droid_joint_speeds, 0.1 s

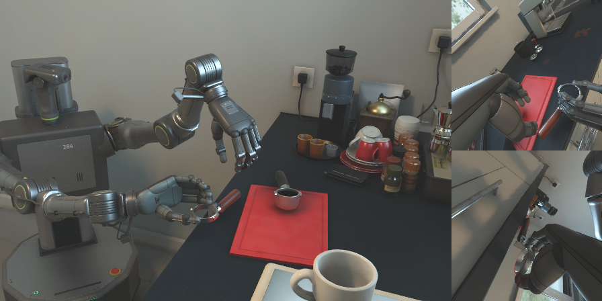R joints 95 -5 24 93 -45 -150, 874 288 55, 81 59 1, -59 80 10, 53, tips 18 20 148, 27 100 150, 5 82 147, -15 87 145, -33 89 130. L joints 103 35 38 8 -106 5, 821 391 149, 2 8 -100, -96 -26 -4, 46, tips 18 -24 148, 25 -88 149, 5 -87 149, -15 -88 145, -33 -90 130. Torso joints 319. Camera 1728 -57 657, -82 39 -43, 42 91 2

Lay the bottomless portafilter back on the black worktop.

[-0.07, -0.02, 0.05, -0.02, 0.00, -0.02, 0.66, 0.000, 0.000, 0.000, 0.000, 0.000, 0.000, 0.000, 0.000, 0.000, 0.000, 0.000, 0.000, 0.000, 0.000, 0.000, 0.00, 0.00, -0.01, 0.00, 0.00, 0.00, 0.60, 0.000, 0.000, 0.000, 0.000, 0.000, 0.000, 0.000, 0.000, 0.000, 0.000, 0.000, 0.000, 0.000, 0.000, 0.000, 0.000]
